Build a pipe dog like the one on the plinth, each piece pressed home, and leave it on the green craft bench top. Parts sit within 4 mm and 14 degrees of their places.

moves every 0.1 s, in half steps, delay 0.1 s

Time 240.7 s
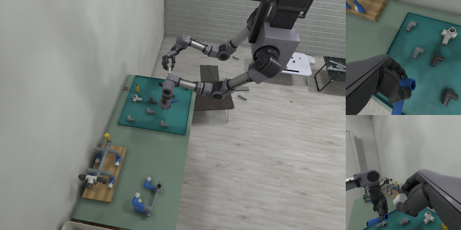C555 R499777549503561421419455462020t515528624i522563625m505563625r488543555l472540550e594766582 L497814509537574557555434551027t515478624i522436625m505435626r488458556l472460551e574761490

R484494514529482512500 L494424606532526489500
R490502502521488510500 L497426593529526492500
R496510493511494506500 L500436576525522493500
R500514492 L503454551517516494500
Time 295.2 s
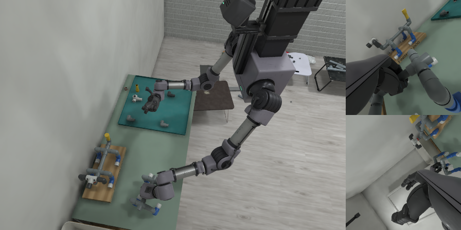C555 R472752453505410456457538418073t515503624i524590625m505591625r489540566l473538560e561772512 L475821346500600500593500463000t516454621i521444625m505451623r488458557l473461552e567760372

Lt499502500i500502499m500498501r500499500
Lt499502500i500501499m500497501r500500502l500499501
Lt499503501r500501503l500500502
Lt499503501r500501504l500501503
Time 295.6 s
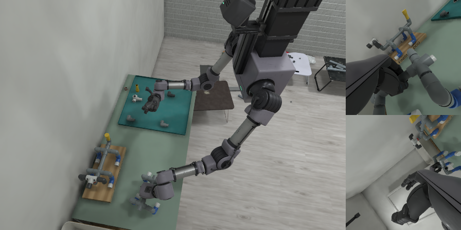C555 R472752453505410456457538418073t515503624i524590625m505591625r489540566l473538560e561772512 L475821347500600500593500463000t516457623i521443625m505448625r488458557l472460552e567760372

Lt500502501i500500501
L498498502498498500500r500501503l500501503
L500498508498496498500r500501503
L501498522498490496500m500501500
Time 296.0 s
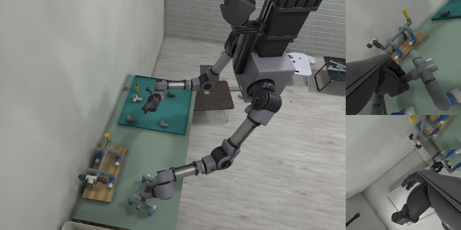C555 R472752453505410456457538418073t515503624i524590625m505591625r489540566l473538560e561772512 L475821347500600500593500464003t515462624i521442626m505447625r489459561l473462555e567760372

L500496536496484496500t500499500r500500502l500500501
L503494550496476496500l500500501
L505486560494466498500i500501499
L511482563496456500500r500500501
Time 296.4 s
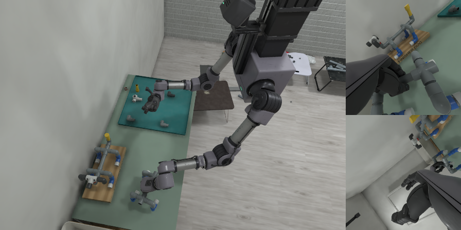C555 R472752453505410456457538418073t515503624i524590625m505591625r489540566l473538560e561772512 L476820355504600498597496478004t515463625i521442626m505446626r489459563l473462557e571765378

L519484565498448502500l500500501
L527494561500446504500
L535504558502444504500
L537512550502450504500
